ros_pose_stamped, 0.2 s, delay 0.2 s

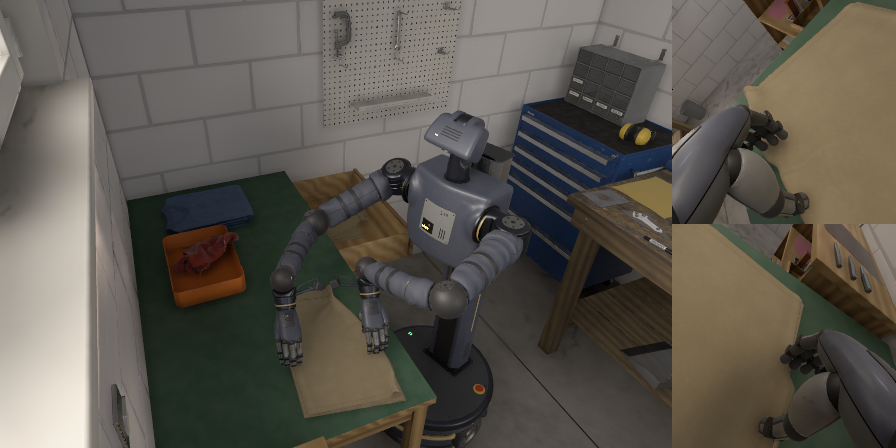R 654 -43 197, 0 0 -100, 47 88 0, 68, tips 15 5 125, 21 88 125, 4 88 126, -13 89 122, -28 90 109. L 457 62 198, 0 0 -100, -47 -88 0, 68, tips 15 -6 124, 21 -88 125, 4 -89 125, -13 -88 122, -28 -90 109. Base. Camera 1172 766 1333, -52 -63 -58, -77 63 1
right_pose: {position: {x: 0.6540, y: -0.0428, z: 0.1971}, orientation: {x: 0.244, y: 0.970, z: 0.001, w: 0.001}}
right_gripper: {position: 0.0677}
right_thumb: {thumb_x: 0.0151, thumb_y: 0.0053, thumb_z: 0.1247}
right_index: {index_x: 0.0208, index_y: 0.0878, index_z: 0.1253}
right_middle: {middle_x: 0.0042, middle_y: 0.0882, middle_z: 0.1257}
right_ring: {ring_x: -0.0126, ring_y: 0.0893, ring_z: 0.1218}
right_little: {little_x: -0.0275, little_y: 0.0904, little_z: 0.1087}
left_pose: {position: {x: 0.4573, y: 0.0622, z: 0.1983}, orientation: {x: 0.970, y: -0.242, z: -0.001, w: 0.001}}
left_gripper: {position: 0.0676}
left_thumb: {thumb_x: 0.0150, thumb_y: -0.0057, thumb_z: 0.1244}
left_index: {index_x: 0.0209, index_y: -0.0880, index_z: 0.1252}
left_middle: {middle_x: 0.0040, middle_y: -0.0886, middle_z: 0.1255}
left_ring: {ring_x: -0.0128, ring_y: -0.0885, ring_z: 0.1216}
left_little: {little_x: -0.0277, little_y: -0.0905, little_z: 0.1088}
base: {forward: 0.0000, left: 0.0000, turn_left: 0.000}

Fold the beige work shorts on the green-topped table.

right_pose: {position: {x: 0.6541, y: -0.0422, z: 0.1868}, orientation: {x: 0.244, y: 0.970, z: 0.001, w: 0.001}}
right_gripper: {position: 0.0683}
right_thumb: {thumb_x: 0.0151, thumb_y: 0.0046, thumb_z: 0.1247}
right_index: {index_x: 0.0208, index_y: 0.0880, index_z: 0.1253}
right_ring: {ring_x: -0.0126, ring_y: 0.0891, ring_z: 0.1218}
right_little: {little_x: -0.0275, little_y: 0.0906, little_z: 0.1092}
left_pose: {position: {x: 0.4574, y: 0.0621, z: 0.1862}, orientation: {x: 0.970, y: -0.243, z: -0.001, w: 0.001}}
left_gripper: {position: 0.0675}
left_thumb: {thumb_x: 0.0151, thumb_y: -0.0056, thumb_z: 0.1244}
left_ring: {ring_x: -0.0128, ring_y: -0.0894, ring_z: 0.1216}
left_little: {little_x: -0.0277, little_y: -0.0905, little_z: 0.1090}
